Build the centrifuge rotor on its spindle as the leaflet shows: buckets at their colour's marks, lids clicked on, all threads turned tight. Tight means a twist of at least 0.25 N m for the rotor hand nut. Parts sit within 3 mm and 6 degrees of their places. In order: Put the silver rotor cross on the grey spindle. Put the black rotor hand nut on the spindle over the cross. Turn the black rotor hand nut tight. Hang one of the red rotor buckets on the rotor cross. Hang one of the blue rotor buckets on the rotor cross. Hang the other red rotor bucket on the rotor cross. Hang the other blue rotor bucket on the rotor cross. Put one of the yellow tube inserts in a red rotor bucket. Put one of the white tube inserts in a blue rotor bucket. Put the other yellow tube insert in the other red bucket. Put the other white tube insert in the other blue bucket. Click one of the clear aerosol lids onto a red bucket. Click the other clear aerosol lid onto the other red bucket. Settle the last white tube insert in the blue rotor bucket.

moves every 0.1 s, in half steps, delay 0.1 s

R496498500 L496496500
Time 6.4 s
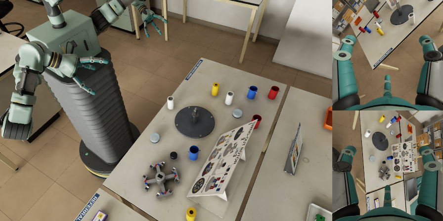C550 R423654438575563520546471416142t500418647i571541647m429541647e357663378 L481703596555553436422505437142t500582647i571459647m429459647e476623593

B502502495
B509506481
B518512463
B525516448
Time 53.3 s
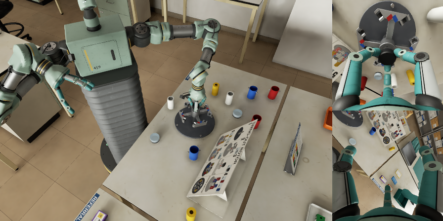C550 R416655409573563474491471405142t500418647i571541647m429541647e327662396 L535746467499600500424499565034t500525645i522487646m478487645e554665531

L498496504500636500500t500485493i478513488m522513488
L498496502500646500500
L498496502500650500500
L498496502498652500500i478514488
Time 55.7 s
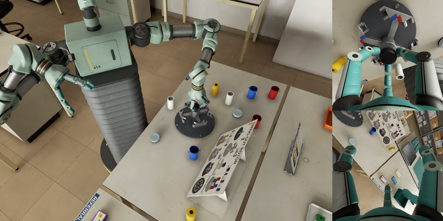C550 R416654409573563474491471405142t500418647i571541647m429541647e327662396 L535746467500600500450500413042t500530646i525486646m475486646e554666532

Lt500503501m496497501
L498498500500486500500t500501501
L498498500500450500500
L496498502500410500500
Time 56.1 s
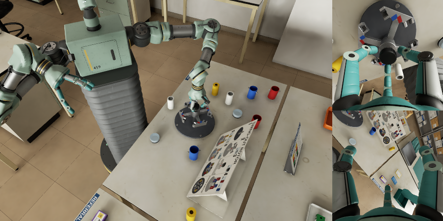C550 R416655409573563474491471405142t500418647i571541647m429541647e327662396 L535746467500600500453500412053t500534647i530483646m470483647e554666532

L496498502500378500500
L498496502500362500500
L498496502500352500500
L498496502500350500500
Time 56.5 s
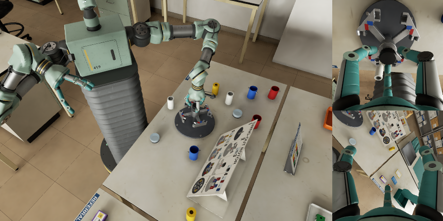C550 R416655409573563474491471405142t500418647i571541647m429541647e327662396 L535746467500600500518500402053t500535647i530483646m470483647e554666532

L498498502500348500500
L498498500500348498500
L498498500502348500500
L498496502500348500500
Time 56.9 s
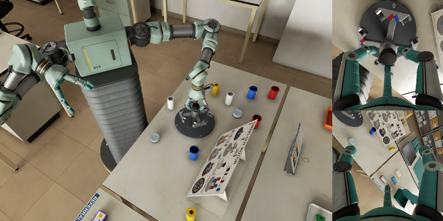C550 R416655409573563474491471405142t500418647i571541647m429541647e327662396 L535746467500600500587500450053t500535647i530483646m470483647e554666532

L498496502500348500500
L498496502500348500500
L498498502500348500500
L498498502500348500500
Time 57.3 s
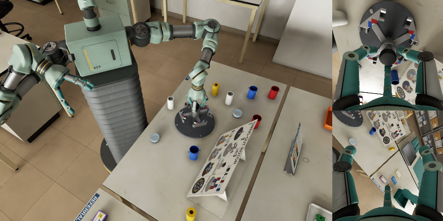C550 R416655409573563474491471405142t500418647i571541647m429541647e327662396 L535746467500600500594500534053t500535647i530483646m470483647e554666532

L498498502500348500500e503498492
L498496500500348500500
L498496500500348500500
L498496502500346500500
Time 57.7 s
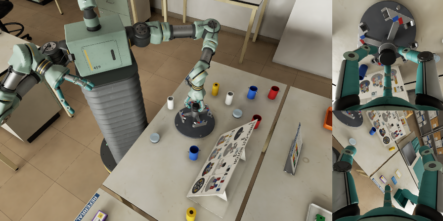C550 R416655409573563474491471405142t500418647i571541647m429541647e327662396 L535746467500600500535500593053t500535647i530483646m470483647e554666531

L498498502500348500500
L498498502500352500500t500493500i495503500m506503500
L498498502500360500500t500489500i490505500m510505500
L498496502500376500500t500498500i495502501m504502500
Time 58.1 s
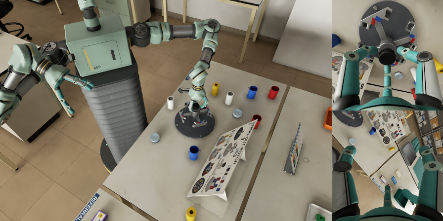C550 R416655409573563474491471405142t500418647i571541647m429541647e327662396 L535746467500600500452500588047t500531647i528484646m473484647e554666531

L498496502500402500500t500493498i491505498m509505497
L498496502500438500500t500498500i499501500m501501500
L498498502500484500500t500491497i490506496m510506496
L498498502500528500500t500485494i481510491m518512491
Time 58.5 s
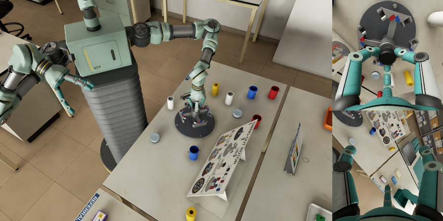C550 R416655409573563474491471405142t500418647i571541647m429541647e327662396 L535746467500600500415500553037t500526647i524487647m478486646e554666531

L498498502500570500500t500480491i475513486m524515486
L498496502500602500500t500481492i477513487
L498496502500626500500m523514487
L498496502500642500500
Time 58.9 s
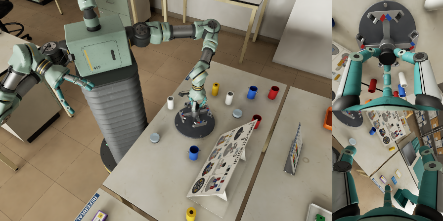C550 R416655409573563474491471405142t500418647i571541647m429541647e327662396 L535747467500600500442500581033t500524646i522487646m479487646e554666531

L498496502500648500500
L498496502500652500500
L496496502498652500500
L496496502498652500500e502496498
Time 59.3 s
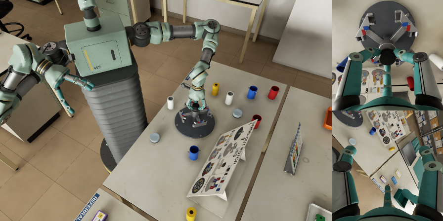C550 R416655409573563474491471405142t500418647i571541647m429541647e327662396 L535747467500600500532500595033t500524646i521487646m479487646e554666531

L496496502500652500500
L496496502500652500500
L496496502500654500500
L496496504500654500500
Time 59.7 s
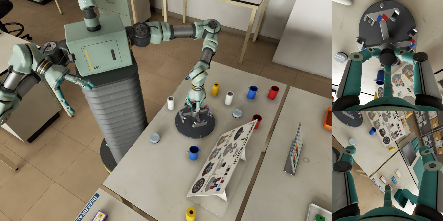C550 R416655409573563474491471405142t500418647i571541647m429541647e327662396 L535747467500600500593500537033t500524646i521487646m478487646e554666531

L496496504500652500500
L496496504500652500500
L496496504500652500500i479513489m525513487
L496496504500652500500
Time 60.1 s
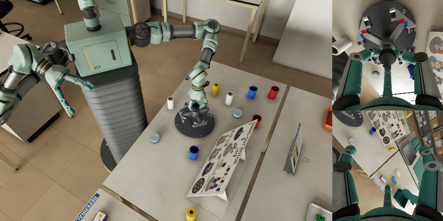C550 R416655409573563474491471405142t500418647i571541647m429541647e327662396 L535747467500600500588500453033t500524646i521487646m478487646e554666531

L496496504500652500500
L496498504500652500500
L498498504500654500500
L498496504500650500500t500488495i486508494m515508493
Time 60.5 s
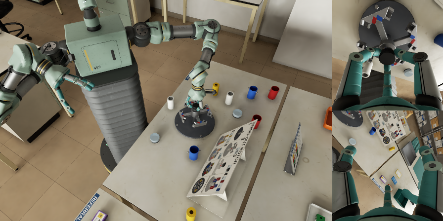C550 R416655409573563474491471405142t500418647i571541647m429541647e327662396 L535747467500600499532499405033t500524646i522488646m479487646e554666532

L498496504500640500500t500498499i497501499m503502499
L498496504500616500500t500501500i501499500m499500500
L498498504500576500500t500502500i502499500m498499500
Lt500503500i502498500m497498500
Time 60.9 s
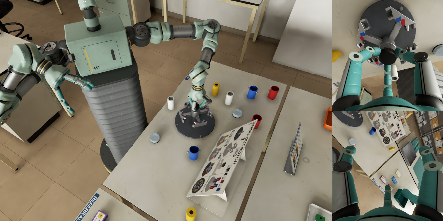C550 R416655409573563474491471405142t500418647i571541647m429541647e327662396 L535747467500600500459499409037t500527647i523487646m477487646e554666532

Lt500506500i505497500m495497500
Lt500508500i506496500m494496500
L498496500500500498500t500505500i505497500m495497500
hold
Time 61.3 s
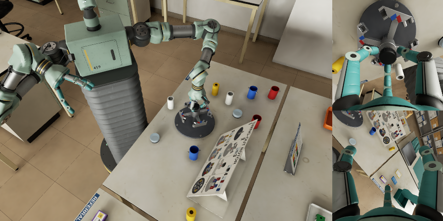C550 R416655409573563474491471405142t500418647i571541647m429541647e327662396 L535747467499600500449499414050t500534647i529483646m472484646e554666532

hold
hold
L498498502500462500500
L498498502500422500500
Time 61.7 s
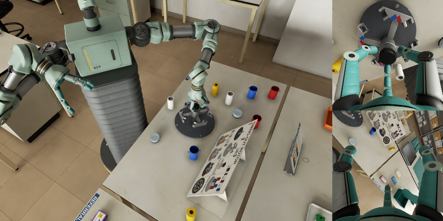C550 R416655409573563474491471405142t500418647i571541647m429541647e327662396 L535747467500600500450500413054t500535647i530482646m470482646e554666532

L498498502500384500500
L498496502500364500500
L498496502500354500500
L498496502500348500500
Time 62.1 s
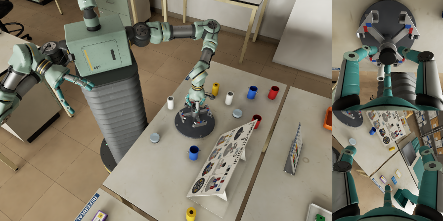C550 R416655409573563474491471405142t500418647i571541647m429541647e327662396 L535747467500600500512500401054t500535647i530482646m470482646e554666532

L498498502500348500500
L498498502500348500500
L498498502500348500500
L498496500500348500500
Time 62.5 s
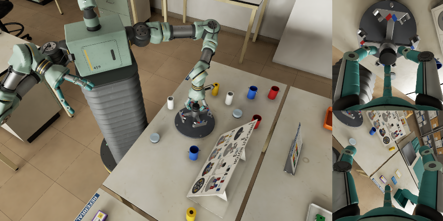C550 R416655409573563474491471405142t500418647i571541647m429541647e327662396 L535747467500600500583500444054t500535647i530482646m470482646e554667532

L498496500500348500500
L498496500500348500500
L498498502500348500500
L498498502500348500500
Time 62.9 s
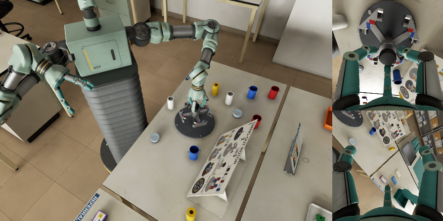C550 R416655409573563474491471405142t500418647i571541647m429541647e327662396 L535747467500600500596500527054t500535647i530482646m470482646e554667532

L498498502500348500500
L498496502500348500500
L498496502500348500500
L498498502500348500500
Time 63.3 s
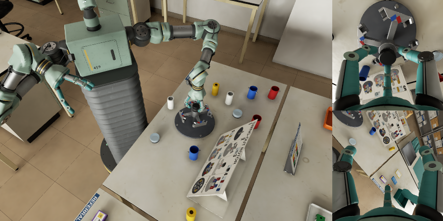C550 R416655409573563474491471405142t500418647i571541647m429541647e327662396 L535747467500600500541500591054t500535647i530482646m470482646e554667532

L498498502500348500500
L498498502500348500500t500496500i497502500m503502500
L498496502500356500500t500489500i490506500m510506500
L498496502500370500500t500495499i494504499m506504499
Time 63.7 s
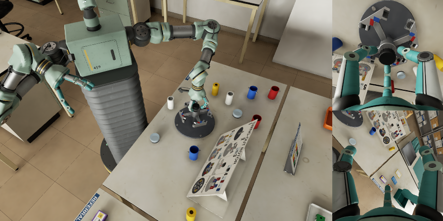C550 R416655409573563474491471405142t500418647i571541647m429541647e327662396 L535747467500600500449500586046t500530647i527484647m473484646e554667532

L498496502500396500500t500498500i498501500m501501500
L498498502500426500500t500499500i498501500m501501500
L498498502500470500500t500490497i489506496m511506496e503496492
L498498502500514500500t500483494i479511491m520512491
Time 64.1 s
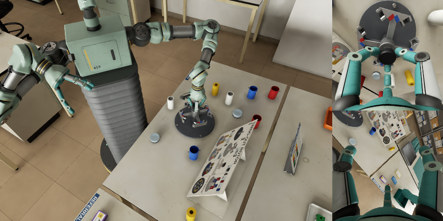C550 R416655409573563474491471405142t500418647i571541647m429541647e327662396 L535747467500600500415500553039t500527646i524486647m476486646e554667532

L498496502500558500500t500484493i479512489m520511490
L498496502500594500500t500488495i484510492m515508493
L498496502500620500500
L498496502500638500500
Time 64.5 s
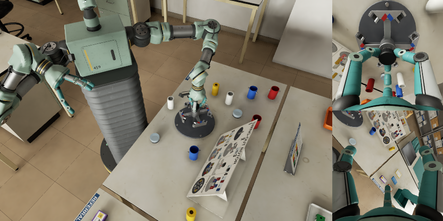C550 R416655409573563474491471405142t500418647i571541647m429541647e327662396 L535747467500600500437500578034t500524646i522487646m478488646e554666531

L498496502500646500500
L498496502500652500500
L496496502500652500500
L496496502500652500500
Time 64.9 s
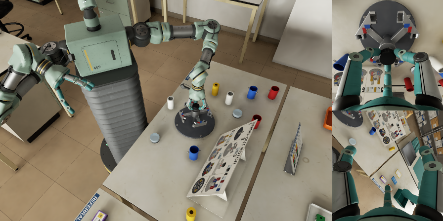C550 R416655409573563474491471405142t500418647i571541647m429541647e327662396 L535747467500600500515500599034t500524646i522487646m478488646e554666531

L496496502500652500500
L496496502500652500500i485511493m516507493
L496496502500652500500t500487494i483512491m519508491
L496496502500654500500t500485493i481514489m521509489
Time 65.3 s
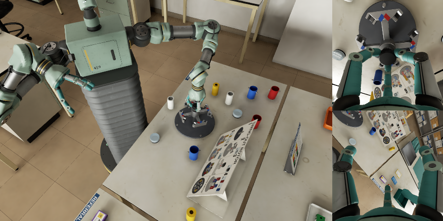C550 R416655409573563474491471405142t500418647i571541647m429541647e327662396 L535747467500600500585500553034t500525646i522487646m478488646e554667531

L496496504500654500500t500483492i478515487m523511488
L498496504500654500500m523510488
L498496504500652500500i478514488
L498496504500652500500
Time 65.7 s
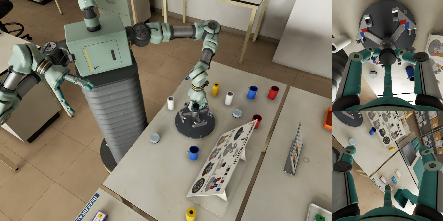C550 R416655409573563474491471405142t500418647i571541647m429541647e327662396 L535747467500600500595500469033t500525646i522487646m479488645e554667531

L498496504500652500500
L498496504500652500500
L498496504500652500500
L498496504500650500500t500487495i483511492m518508492
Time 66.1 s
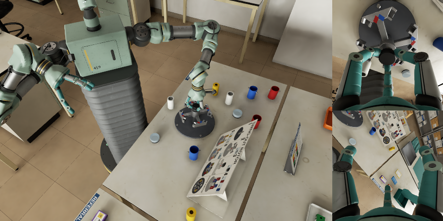C550 R416655409573563474491471405142t500418647i571541647m429541647e327662396 L535747467500600500538500408033t500525646i522487646m479488645e554667532

L498496504500644500500t500495499i494504498m506503498
L498496504500628500500t500501500i500499500m499500500e502496496
L498496502500588500500t500502500i501499500m498499500
L498496502500548500500t500503500i502498500m497498500
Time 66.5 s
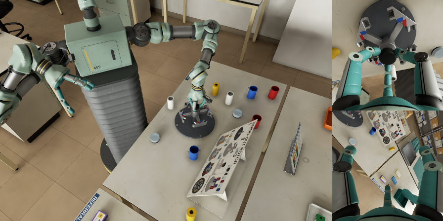C550 R416655409573563474491471405142t500418647i571541647m429541647e327662396 L535747467500600500461500408037t500527646i523486646m477488646e554667532

Lt500503500i503499500m497497500
L498498502t500506500i506497500m495496500
Lm495496501
Lt500504500
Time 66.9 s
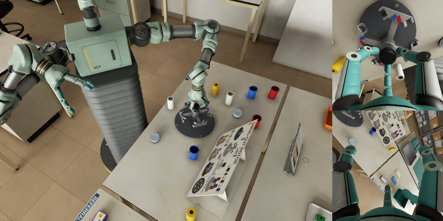C550 R416655409573563474491471405142t500418647i571541647m429541647e327662396 L535747467500600500449500414047t500532646i527484646m473485646e554667532

hold
L498496502500478500500m499499500
L498496502500440500500
L498496502500400500500
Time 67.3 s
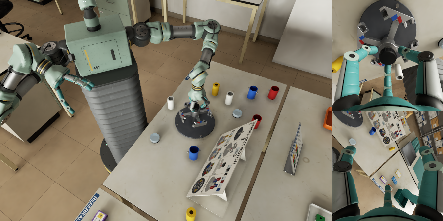C550 R416655409573563474491471405142t500418647i571541647m429541647e327662396 L535747467500600500459500409053t500534646i530483646m470483647e554667532

L498498502500370500500
L498498502500354498500
L498498500500346498500
L498496500500344498500
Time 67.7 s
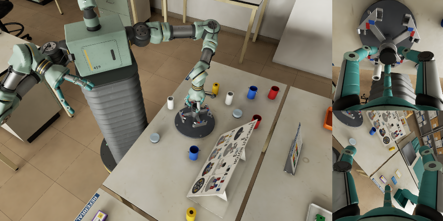C550 R416655409573563474491471405142t500418647i571541647m429541647e327662396 L535747467500600500525500403053t500534646i530483646m470483646e554667532

L498496500500344500500
L498496502500344500500
L498498502500344500500
L498498502500344500500
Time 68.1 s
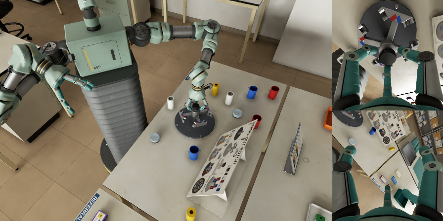C550 R416655409573563474491471405142t500418647i571541647m429541647e327662396 L535747467500600500591500458053t500534646i530483646m470483646e554667531

L498498502500344500500
L498496502500342500500
L498496502500342500500
L498498502500344500500
